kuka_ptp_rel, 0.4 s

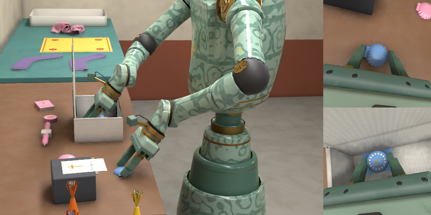R joints 53 2 -83 77 34 -90 -72, 523 45 47, 64 0 -77, 0 -100 0, 48. L joints 22 68 -62 112 16 -53 -84, 420 365 16, 63 6 -77, 8 -100 -1, 55. Torso joints 346. Base. Camera 525 1687 667, -15 -93 -33, -99 15 3

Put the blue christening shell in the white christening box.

R: PTP_REL {A1 -0.33, A2 -0.34, A3 -0.59, A4 -1.46, A5 -0.91, A6 1.43, A7 -0.03}
R: GRIP(61.8)
L: GRIP(45.3)
